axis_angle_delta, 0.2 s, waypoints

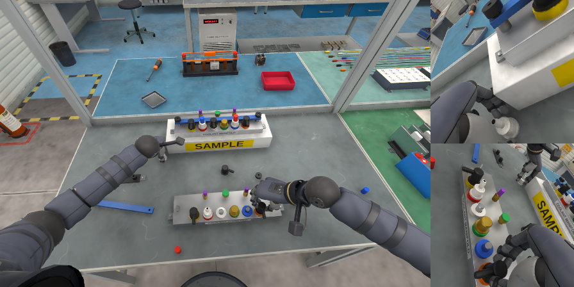R 389 -106 72, 0 0 -100, 43 90 0, 17, tips 15 30 124, 23 62 125, 5 61 125, -10 43 56, -22 42 51. L 570 293 20, 0 0 -100, -92 -38 0, 36, tips 15 -21 124, 23 -72 125, 6 -72 125, -10 -40 66, -22 -40 59. Base. Camera 126 10 694, 62 8 -78, 14 -99 0

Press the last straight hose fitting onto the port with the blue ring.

right position: 0.0 0.0 0.3; rotation: -0.64 -0.20 -0.74 0.1; gripper: 0.3; thumb: 0.1 0.9 -0.2; index: -0.1 -0.5 -0.1; middle: 0.0 -0.5 -0.2; ring: 0.0 0.0 0.0; little: 0.0 0.0 0.0
left position: 0.0 0.0 0.0; gripper: 2.7; thumb: 0.0 -0.5 0.0; index: 0.0 0.4 0.0; middle: 0.0 0.5 0.0; ring: 0.0 0.0 0.0; little: 0.0 0.0 0.0
base: 0.0 0.0 0.0
